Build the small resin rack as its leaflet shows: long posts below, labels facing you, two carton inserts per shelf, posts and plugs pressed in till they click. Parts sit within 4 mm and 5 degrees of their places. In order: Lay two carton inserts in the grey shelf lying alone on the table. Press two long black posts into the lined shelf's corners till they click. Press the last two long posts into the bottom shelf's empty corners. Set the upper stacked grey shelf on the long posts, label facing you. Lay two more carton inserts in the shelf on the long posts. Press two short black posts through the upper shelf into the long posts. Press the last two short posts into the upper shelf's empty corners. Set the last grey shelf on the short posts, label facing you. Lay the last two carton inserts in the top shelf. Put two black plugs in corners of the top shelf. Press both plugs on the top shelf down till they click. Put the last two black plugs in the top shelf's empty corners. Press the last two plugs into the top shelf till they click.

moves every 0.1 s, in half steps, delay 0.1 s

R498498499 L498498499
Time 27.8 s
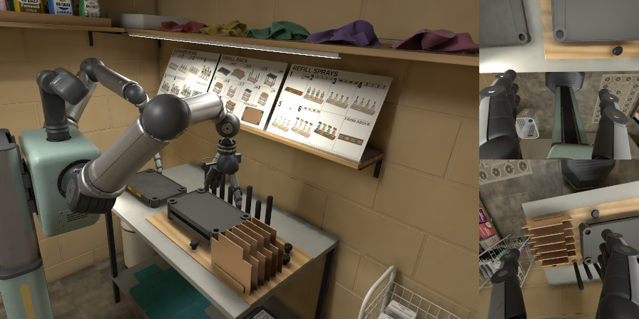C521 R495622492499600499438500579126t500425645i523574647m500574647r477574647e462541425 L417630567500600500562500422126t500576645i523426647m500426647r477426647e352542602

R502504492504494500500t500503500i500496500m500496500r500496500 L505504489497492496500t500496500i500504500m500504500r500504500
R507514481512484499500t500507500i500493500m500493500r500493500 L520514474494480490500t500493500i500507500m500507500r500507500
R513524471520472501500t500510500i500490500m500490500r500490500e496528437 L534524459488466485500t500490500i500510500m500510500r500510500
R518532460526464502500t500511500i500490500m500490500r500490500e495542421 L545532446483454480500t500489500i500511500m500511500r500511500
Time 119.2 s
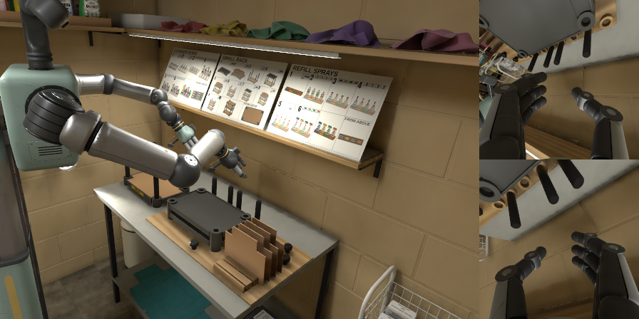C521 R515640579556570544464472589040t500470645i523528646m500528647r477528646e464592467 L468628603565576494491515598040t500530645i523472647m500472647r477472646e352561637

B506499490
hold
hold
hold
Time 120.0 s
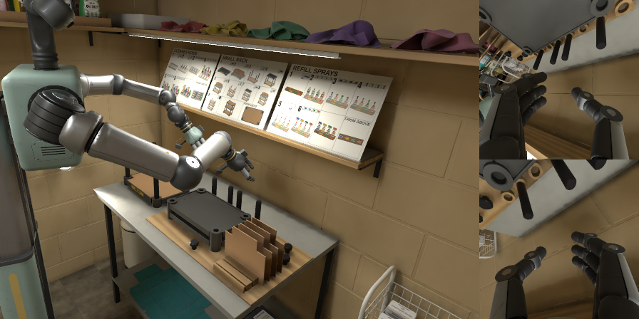C521 R521639573558570542468472591040t500470645i523528646m500528647r477528646e466592464 L476628600565575492495516599040t500530645i523472647m500472647r477472646e362562638

hold
hold
R492504489493490496500t500501500i500499500m500499500r500499500 L498506499508514502500t500499500i500501500m500501500r500501500
R486510479481478493500t500504500i500496500m500496500r500496500 L497514501517528502500t500496500i500505500m500505500r500504500
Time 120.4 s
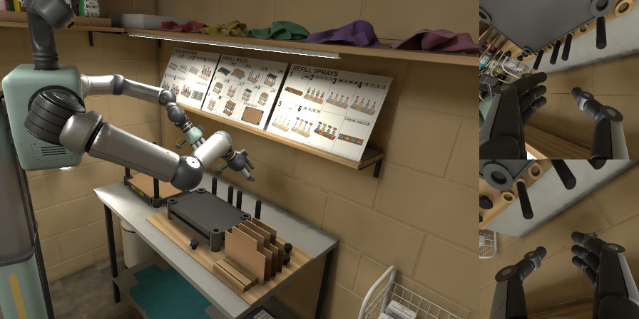C521 R521639573558570542468472591040t500470645i523528646m500528647r477528646e466592464 L475628600565575492495516599040t500530645i523472647m500472647r477472646e361562638

R480514470473470491500t500508500i500492500m500492500r500492500 L496522503523540503500t500492500i500508500m500508500r500508500
R474516467470464489500t500511500i500490500m500490500r500490500 L494526504527550505500t500490500i500505500m500510500r500510500
R473520464466462487500t500504499i500498500m500498500r500498500 L494526504529552505500t500495500i500505500m500505500r500505500
R472520466465460489500t500513495i500494498m500493498r500494498 L495526506531552505500t500495500i500505500m500505500r500505500
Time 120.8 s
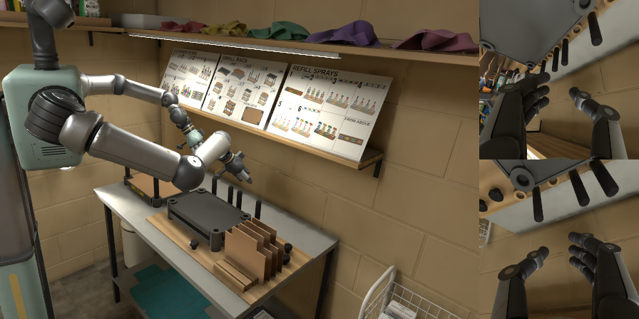C521 R516643568554574541448491585028t500476645i523522646m500522647r477522646e468589460 L475633600560579486523500597028t500524645i523478647m500478647r477478647e363561637

R472520466465460489500t500501500i500498500m500498500r500498500 L495526506531554505500i500503500m500502500r500501500
R472520466465462489500t500502500i500499500m500498500r500499500 L496526504529552505500t500491497i500505498m500505498r500505498
R472520466465462489500t500509497i500495499m500495499r500495499 L496528504529552505500t500499500i500502500m500501500r500501500e537486489
R475518465468462488500t500500502i500499501m500499501r500499501 L494526504530554504500t500496498i500503499m500503499r500503499
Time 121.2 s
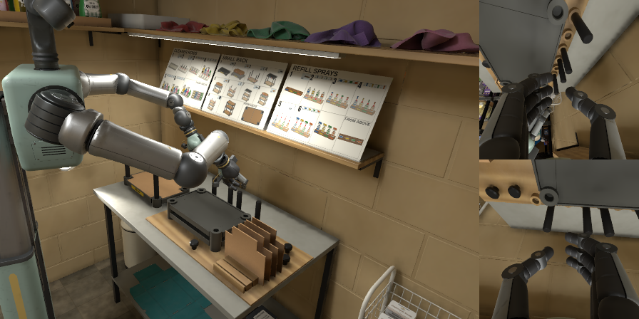C521 R510648561549579536425517564018t500481644i523518646m500518646r477519646e470586458 L474639602551584482559481578018t500519644i523482646m500483646r477482646e368560636

R473520464467460490500t500503500i500498500m500498500r500498500 L493526505528554503500t500502501i500499501m500499501r500499501
R472520463467458490500t500509497i500494498m500494498r500494498 L492528507528554503500t500502501
R472520461467458490500t500497501i500501500m500501500r500500501 L492528512525556504500i500499501
R474522462469458491500r500501501 L492526512523556503500
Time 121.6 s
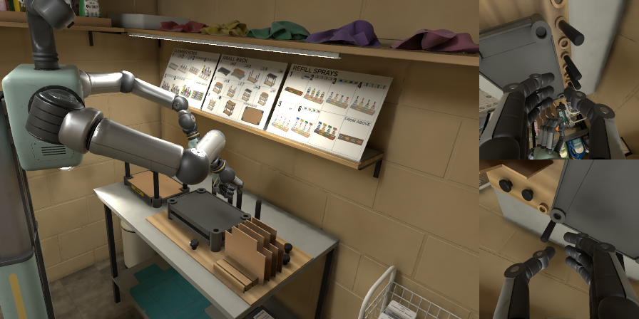C521 R504653553546584530412536531011t500486643i523515646m500515646r477516646e472583456 L472646604541589482585469542016t500517644i523483646m500484646r477483646e374558634

R475520461470458494500 L492526512520556501500
R475520461470456494500 L489526512519556503500
R473520460471454495500 L488526514517558502500
R476520459470454496500 L488528519515560501500
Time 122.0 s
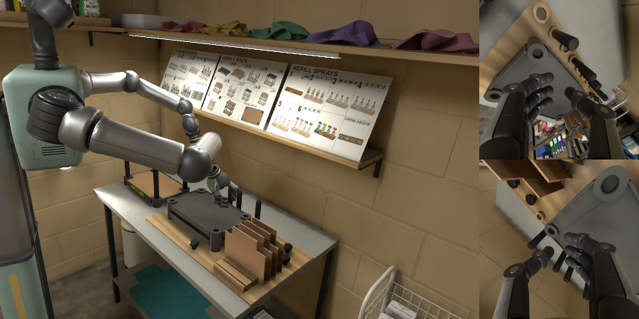C521 R499658545542588524411545492016t500482644i523517646m500516646r477516647e473580454 L471653607531593480595468498017t500518645i523483647m500483647r477483646e379556632

R477520457470454496500 L488528519514560503500e540490478
R477520457472454497500 L488526519514560503500
R475520456472454497500e504484496 L488526519513560502500
R477520457472454497500e504484500 L487528518513558502500
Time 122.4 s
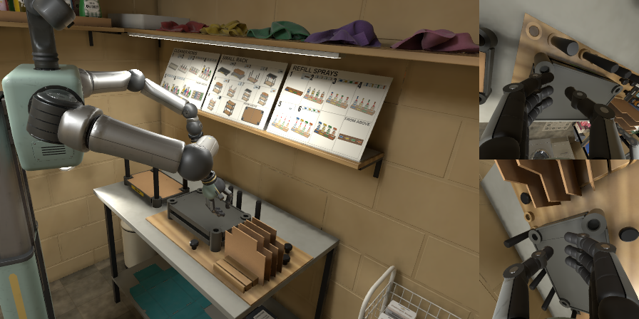C521 R494663536536591519422541452017t500482645i523517646m500517646r477516647e474577451 L468659611521595478583471452017t500518645i523483647m500483647r477483646e386554628

R474522458472454497500 L487526518513558502500
R474520458470454496500 L487524518513560502500e536512473
R474518462472456497500 L489524517513556502500e536516473
R480516468477462497500 L489522512513548502500
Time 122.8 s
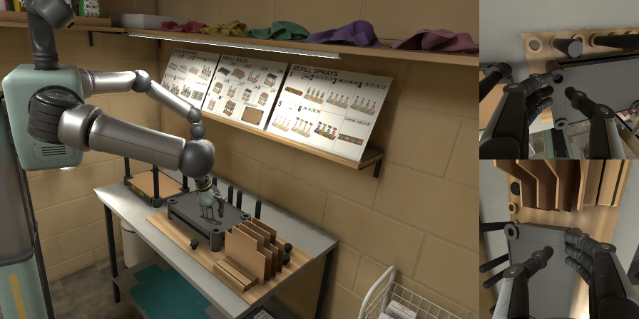C521 R488668526533594511447528420017t500482645i523517646m500517646r477516647e475574450 L465666616510598480553478418017t500518645i523483647m500483647r477483646e393555623

R488510478487478498500 L492512507508530502500
R495502493496492500500
L498498499
hold
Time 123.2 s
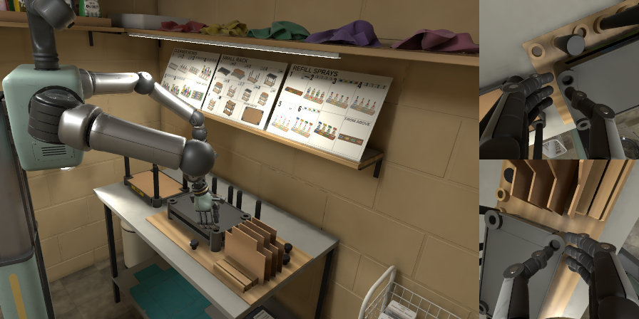C521 R486670522533594507463520409017t500482645i523517646m500517646r477516647e475574450 L464669618505599484533483407017t500518645i523483647m500483647r477483646e397555620

R498500499 L498502499
R498514499 L501516494
R498530499500502500500 L501530489
R500534500 L500534491
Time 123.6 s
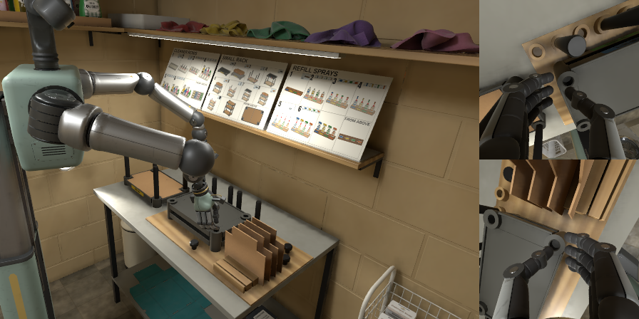C521 R486672522532594507463519409017t500482645i523517646m500517646r477516647e475575450 L464671618505599484534483407017t500518645i523483647m500483647r477483646e398557620

R500530500 L500528496
R498522499 L500522496
R496518498 L499518497
R496516498 L496516498
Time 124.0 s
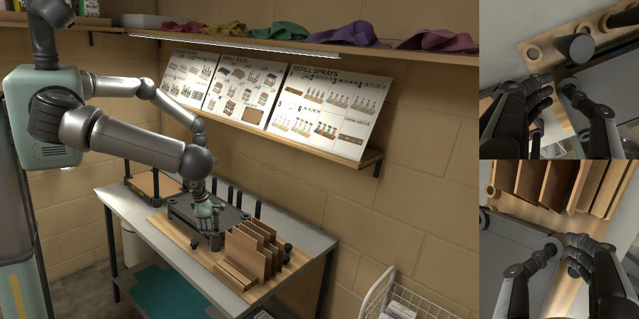C521 R486679523532594506462519410017t500482645i523517646m500517646r477516647e474578452 L465678616505599484534483407017t500518645i523483647m500483647r477483646e400561617

R498514499 L496514498
R498506499
hold
hold
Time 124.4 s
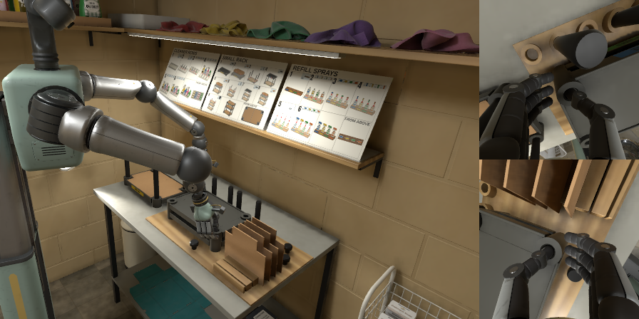C521 R486682523532594506462519410017t500482645i523517646m500517646r477516647e473580452 L465681616505599484534483407017t500518645i523483647m500483647r477483646e400564616

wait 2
Rt500503500i500498500m500497500r500496500 Lt500497500i500504500m500504500r500503500
Rt500504500i500496500m500496500r500495500 Lt500496500i500506500m500505500r500505500
Rm500496500r500495500 Lm500505500
Rt500504500i500496500m500496500r500495500 Lt500501500i500506499m500505500r500505500
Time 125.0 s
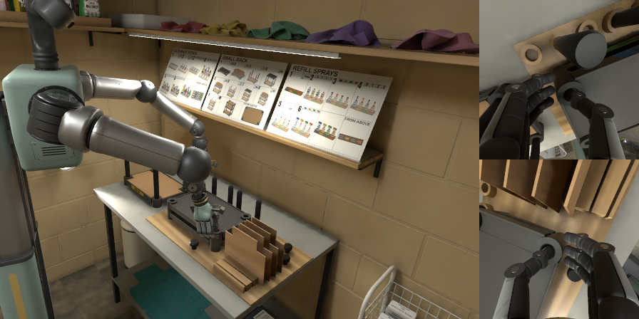C521 R486682523532594506462519410013t500484645i523515646m500514646r477513647e473580452 L465681616505599484534483407012t500517645i523486647m500486647r477486647e400564617

Rt500499500i500496500m500496500r500495500 Lt500501500i500506500m500505500r500505500
Ri500496500m500500501r500495500 Li500506500m500501500r500505500
Ri500496500m500501500r500494500 Li500505500m500500499r500505500
Ri500496501 Li500504500r500505500
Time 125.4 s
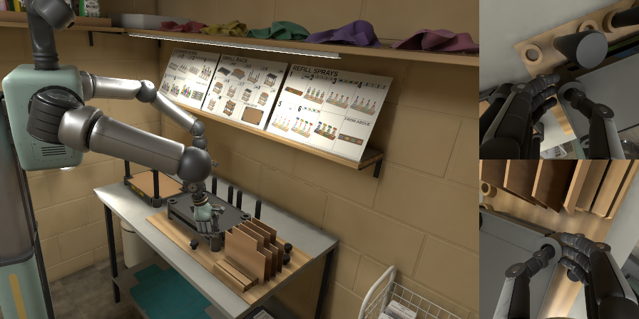C521 R485682522533594506462519410012t500483645i523511646m500513647r477508647e473580452 L465681616505599484534483407012t500517645i523493647m500488647r477491647e400564617

Ri500496500r500499499 Lt500495498i500503498m500505498r500502499
Ri500495500r500500499 Lt500488495i500505497m500509497r500504497
Rt500506498i500498499m500496499r500495498 Lt500486494i500505497m500510497r500504497
Rt500517493i500493497m500490497r500489496 Lt500486495i500505498m500510497r500505498
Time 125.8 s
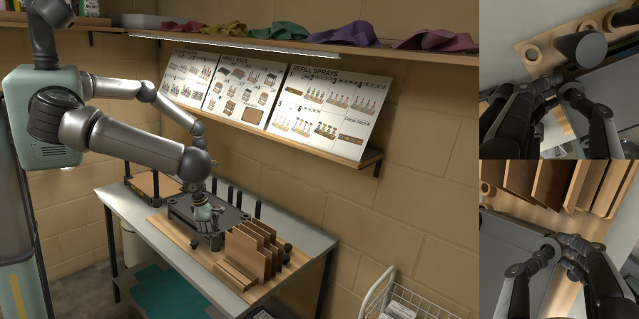C521 R486682522532594506462519410013t500483645i523506647m500513647r477507647e473580452 L465681616505599484534483407009t500515644i523497645m500489647r477495645e400564616

Rt500526487i500489494m500485494r500483493 Lt500485493i500505498m500512495r500506497
Rt500527485i500488493m500485493r500482491 Lt500483492i500505498m500514495r500508497
R498488499t500527485i500491495m500484493r500481491 L498488499t500480490i500505497m500516493r500509495
R500470500i500494497 L497470496t500478488i500506497m500518493r500510495
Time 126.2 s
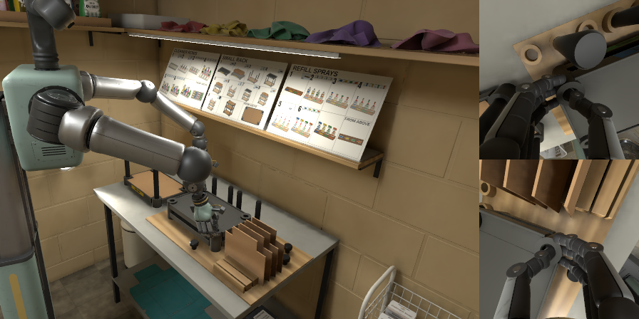C521 R486682522532594506462519409007t500487644i523500643m500511646r477506647e473580452 L465681616505599484534483407007t500514644i523501644m500489647r477495645e400564616

R502454501501498498500i500495498 L493454492498498499500t500475486i500507496m500519492r500512494
R504450497503496499500r500480490 L486448488498494499500m500519491
R514452494503486499500 L467454477498484499500i500508496m500520491
R528460489500474500500 L443462458500472500500
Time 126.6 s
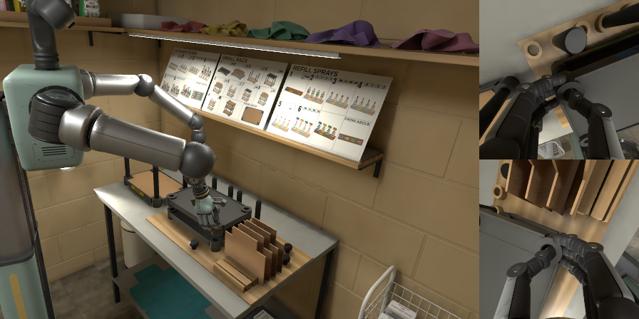C521 R487673522532594507465519408006t500487644i523500643m500511646r477506647e475576451 L463672615506599484537483408007t500513644i523501643m500489647r477495645e397558620

R536468491500466500500 L427468445499464502500
R537472494502464501500 L425472440497462501500
R536476500503464499500 L428478439498464499500
R535480506503464499500 L432482439498464499500
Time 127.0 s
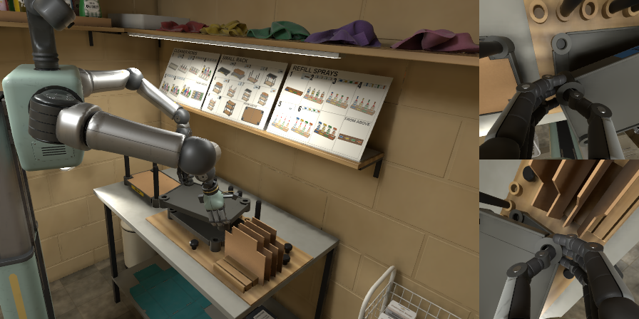C521 R495666521529594515490519402006t500487644i523500643m500511646r477506647e476569443 L448666604510599487559484421007t500513644i523501643m500489647r477495645e383553630

R531484514502464501500 L435486438497462501500
R530488520502464501500 L438490437497462501500
R527492527503464499500i500496498m500483492r500479489 L439494438498462499500e477502511
R522494531501464498500 L443496440498462499500
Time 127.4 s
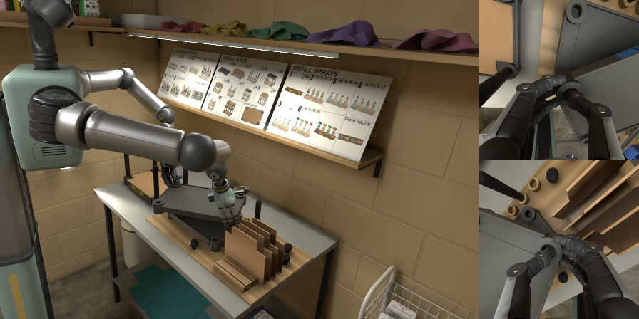C521 R502664525524594523517519403006t500487644i523500643m500511646r477506647e477566440 L434664592513599490578484440007t500513644i523501643m500489647r477495645e373554635

R520498537500464500500 L446498439498462499500
R517502542502464501500 L451504442497464501500m500521490
R514508547502464501500 L455510443497464501500
R511512553502466501500 L458512445500464500500
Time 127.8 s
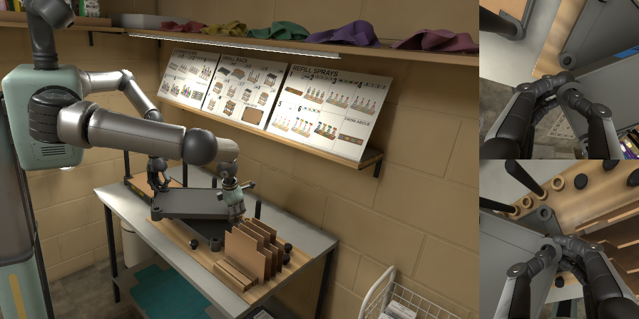C521 R507665534516594529544519412006t500487644i523500643m500511646r477506647e477565446 L423664579515599493592483464007t500513644i523501643m500489647r477495645e371556635

R506514559503466499500 L462514447500464500500
R502518562501464498500 L466518447498462499500
R499522564500464500500i500497499 L470524449498462499500e542532474
R494526569502466501500 L473528451499462497500e550534467
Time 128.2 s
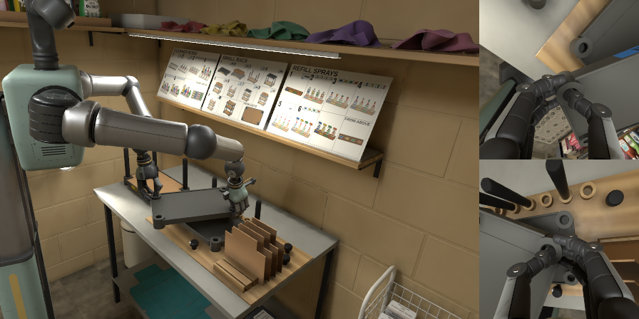C521 R508669548508594532567519428006t500487644i523500643m500511646r477506647e476567461 L415668568517599497598483491006t500513644i523502643m500489647r477495645e378562632

R491530567504468497500 L478538455502466496500e550542463
R489536557506472496500 L484548461504470496500e548554455
R492536538509480496500e470524550 L488556470507478495500
R495536511510492494500e488520514 L492556485510490494500
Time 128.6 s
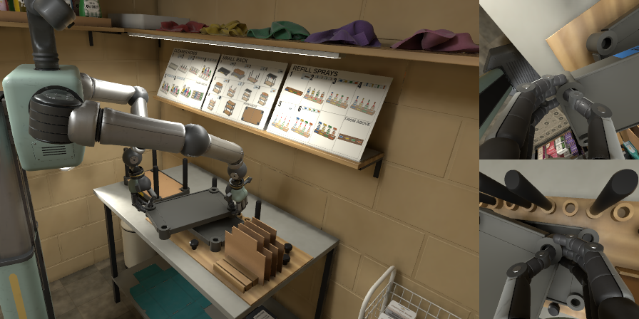C521 R507677562501593536582520446006t500487644i523500643m500511646r477506647e469572479 L412679559519598504597481515006t500513644i523502643m500489647r477495645e389572624

R499526497510500494500 L495546493508498493500
R499522493 L496532496504500496500
R500512496 L496516498
hold
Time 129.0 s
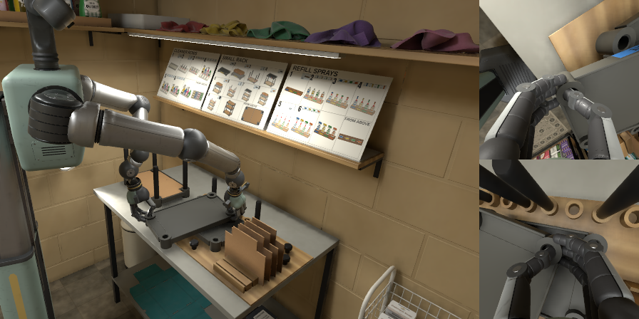C521 R506683563503592540584519449006t500487644i523500643m500511646r477506647e468576480 L411688558522597509596477516006t500513644i523502643m500489646r477496645e392581618

hold
Ri500498500r500479489 Lr500510495
hold
R500504496t500514494i500499500m500491497r500489495 L497504501t500487494i500503498m500511496r500505498
Rt500501500i500500499m500499500r500499500 Lt500501500i500501500m500501500r500501500
Rt500499500m500501500r500501500 Li500499500m500499500r500499500
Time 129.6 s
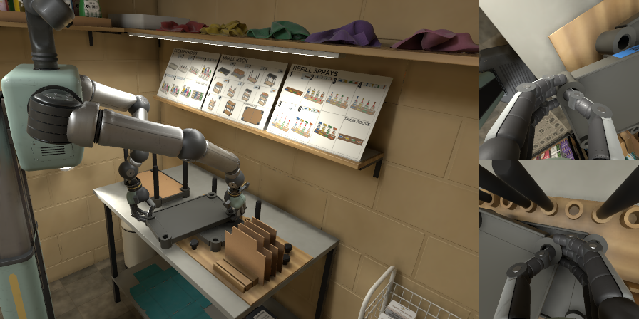C521 R506684563504592540584519449007t500487644i523500644m500511646r477506647e467576480 L411688558522597509596477516007t500514644i523502643m500489646r477496645e392581618

Ri500501500 L497504501502500501500
Rt500500499i500502500m500501500r500501500 Lt500499500i500498500m500499500r500498500
R497500496t500500499i500503500m500502500r500501500 Lt500500499i500498500m500498500r500498500
Rt500497499i500507501m500506500r500506500 Lt500503500i500494501m500495500r500495500
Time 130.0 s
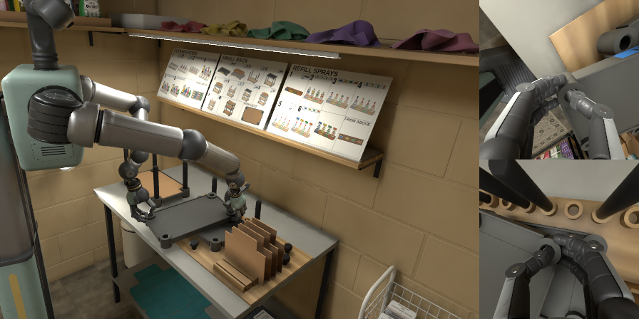C521 R507684563503591540584519449011t500484645i523500643m500512646r477507647e467577480 L411688558522597510596477516011t500516644i523501643m500488646r477495645e392582617

Rt500495500i500512502m500505500r500509500 L497498501t500504499r500496500
Rt500494500i500513503r500509500 Lm500497500
Rt500496501 Li500499500
R496490498t500499501i500506502 L501492498t500502500
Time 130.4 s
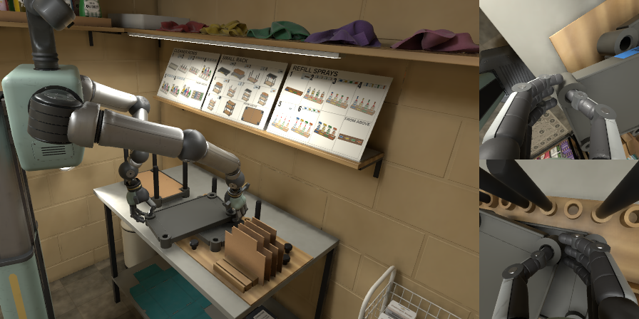C521 R507684563504591540583519448019t500480644i523511645m500517646r477514647e467577480 L411688558521597510596477516017t500519643i523496644m500484647r477491645e392582618

R496476498t500499501i500503501 L502480496
R490462493500504500500 L511466501500504500500
R477454484500510504500 L526458515502512501500t500500501i500498501r500498501
R461454471499518506500t500501500 L545458531506522501500i500495501r500496501
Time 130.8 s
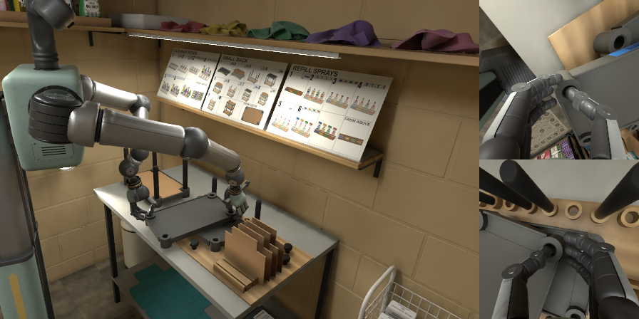C521 R506680563504591540583520447021t500479645i523516647m500517646r477517647e470573477 L412684559522597509596477515019t500520643i523496644m500483647r477490645e393579618

R450462461498526508500t500502500 L561468544507530499500t500499501
R442470455497530510500 L570476551507534499500t500498501i500492502r500496501
R439472456499532511500t500502500 L571476554509536500500i500492502r500496501
R438470455499532511500 L573474555509536500500i500493502e496452512
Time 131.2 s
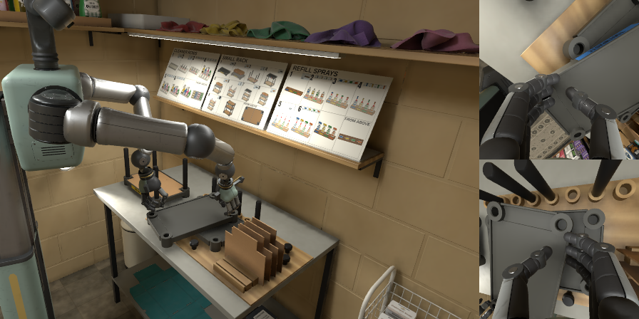C521 R496672555506592538571523433020t500480645i523516647m500517646r477517647e475567464 L424677567524597509597477494019t500520644i523491645m500483647r477487646e391569623

R438472453499530511500 L572476552509536500500i500495501
R445474459497528510500 L566478547509534500500
R456480467498522508500 L553482538507526499500r500499500
R471486478499516506500 L536486527505518498500
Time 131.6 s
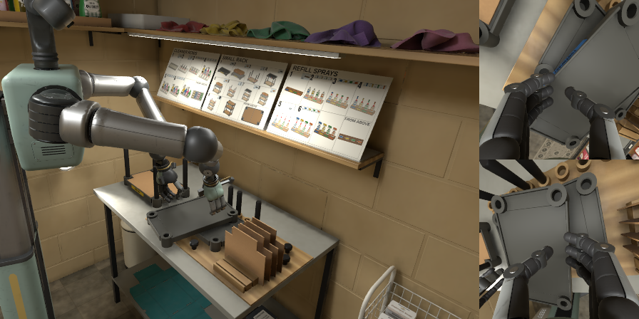C521 R483666546508593536551527418018t500481645i523516647m500517646r477517647e477566452 L440672579526596509592479466018t500518645i523484647m500483647r477484647e390561625

R485494490 L512494511
R495496497 L501498503
hold
hold
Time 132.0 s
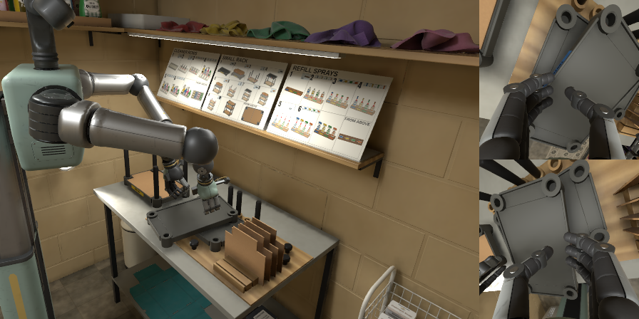C521 R479664543508593535544528415018t500481645i523516647m500517646r477517647e477565450 L445671582527596509588479458018t500518645i523484647m500483647r477483647e390559626

B498504496
B492514486
B485525474
B483529471
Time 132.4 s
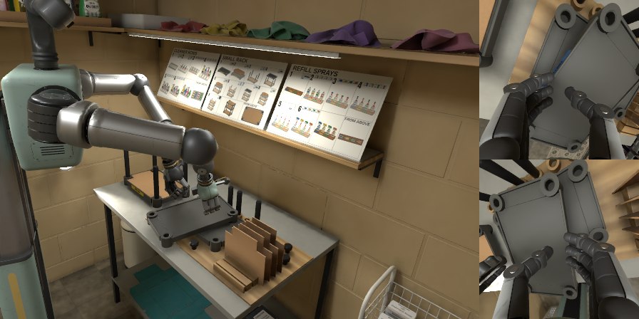C521 R479664542508593535543528414018t500481645i523516647m500517646r477517647e474565449 L446671582527596509588479457018t500518645i523484647m500483647r477483647e390559627

B486524477
hold
hold
hold
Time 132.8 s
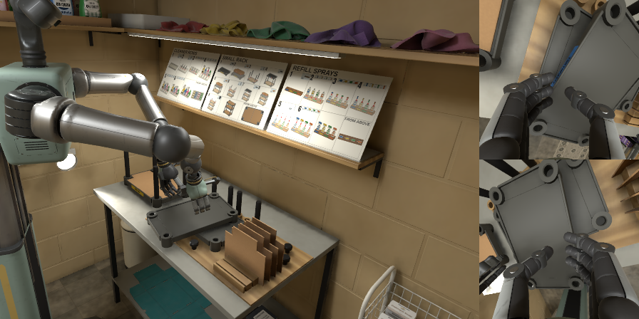C521 R470663541511593534538527411018t500481645i523516647m500517646r477517647e461565447 L439670583529596507585478452018t500518645i523484647m500483647r477483647e389559630

R507504490
L494496499500500500500
hold
hold
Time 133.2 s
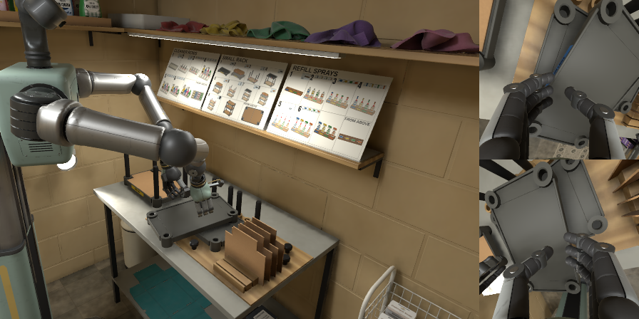C521 R473664539510593534537528412018t500481645i523516647m500517646r477517647e462565447 L443671581527596507585479451018t500518645i523483647m500483647r477483647e390559630

hold
hold
hold
R480508486501510503500 L521498511504510500500
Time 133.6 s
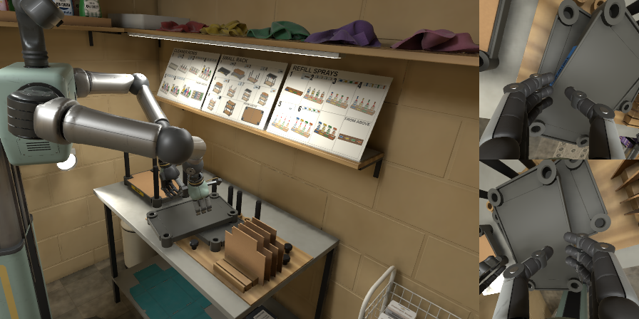C521 R472664540511593534537528412018t500481645i523516647m500517646r477517647e462565447 L441671583528596507585479452018t500518645i523483647m500483647r477483647e389559630

R456516476500520504500 L543496526507522499500
R439524465499528506500 L562494540510532498500
R429528460500534509500 L577494548512540499500
R426532456499538511500 L582496550512542499500
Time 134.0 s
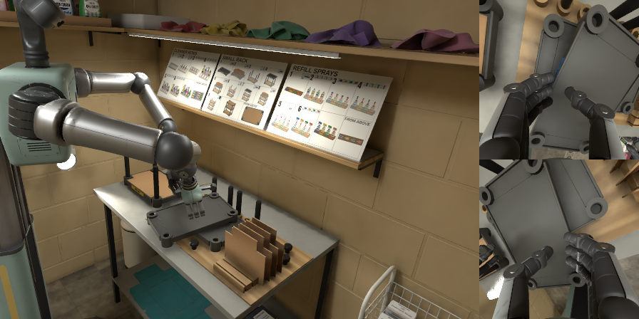C521 R464667536512594532524529407018t500481645i523516647m500517646r477517647e461569444 L450671588529595507577481439018t500518645i523483647m500483647r477483647e391557629

R427534454500538509500 L585494549513544497500
R423534452500540509500 L585494554514546498500e521508481
R426530456502540510500 L579494551514544498500e522510478
R437524466501532507500 L564496541513536497500e519518480
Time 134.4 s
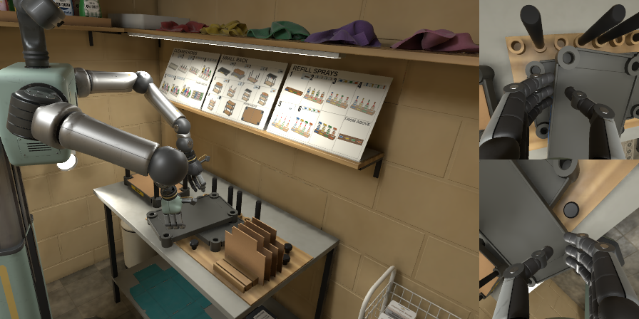C521 R448675526514595529494530405018t500481645i523516647m500517646r477517647e459577439 L469670599532595506552488415018t500518645i523483647m500483647r477483647e395556626

R451518473500524504500 L549494531508526497500e514520485
R472512484501514503500 L523498516504514500500
hold
L498498499
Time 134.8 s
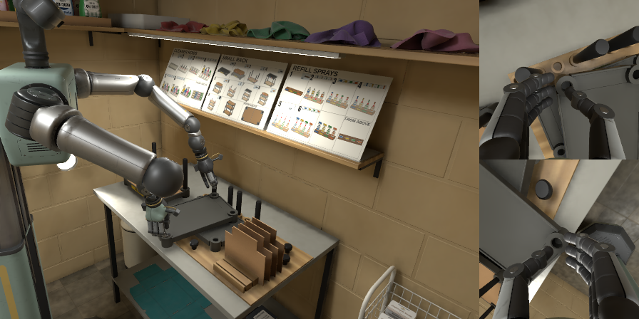C521 R438679520515595527475530408018t500481645i523516647m500517646r477517647e456583437 L481670606534594505533493406018t500518645i523483647m500483647r477483647e398559623

L496500498501500498500
hold
L498498499
hold
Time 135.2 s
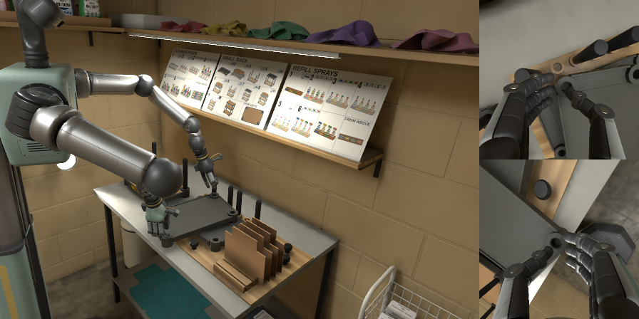C521 R438679520515595527475530408018t500481645i523516647m500517646r477517647e456583436 L481670606534594506533494406018t500518645i523483647m500483647r477483647e398559623

hold
R498516499498500499500 L498520499
R496532500 L500542500
R496534500 L498542499
